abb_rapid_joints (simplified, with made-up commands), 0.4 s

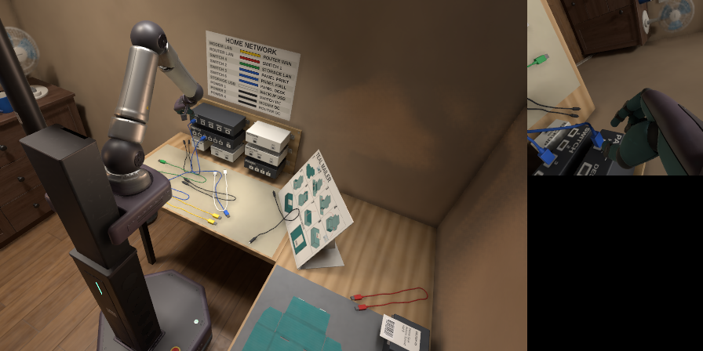R joints -12 39 -3 99 -101 -35 13, 599 191 261, 57 2 -82, -15 99 -8, 13, tips 16 27 124, 15 67 126, 6 44 71, -10 40 65, -21 39 59. Torso joints 782. Base. Camera -411 -650 997, 71 29 -64, 45 -89 9
MoveAbsJ [-12.1,39.0,-3.1,99.1,-101.0,-34.8,12.6], v10, fine, tool0;
g_MoveTo 13.2;
Set_thumb [15.5,27.3,124.1];
Set_index [15.4,66.8,125.7];
Set_middle [6.3,44.2,71.1];
Set_ring [-9.6,40.3,65.0];
Set_little [-21.1,39.3,58.8];
Set_torso [782.1];
Set_base [0.0,0.0,0.0];

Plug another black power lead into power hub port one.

MoveAbsJ [-13.0,34.6,-3.6,102.7,-102.1,-34.9,14.3], v80, fine, tool0;
g_MoveTo 13.6;
Set_thumb [15.3,27.1,124.1];
Set_index [15.4,66.7,125.6];
Set_middle [6.3,44.2,73.1];
Set_ring [-9.7,40.0,65.6];
Set_little [-20.8,39.3,58.9];
